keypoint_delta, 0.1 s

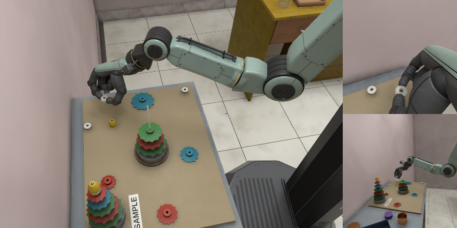R -203 701 599, -25 89 -37, -83 0 56, 7, tips 22 37 128, 24 73 130, 8 53 76, -14 50 68. Camera 782, 0 79 62, 100 0 0

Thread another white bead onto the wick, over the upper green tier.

R526462484494500504506500496t501508496i501490495m500500500r500502499
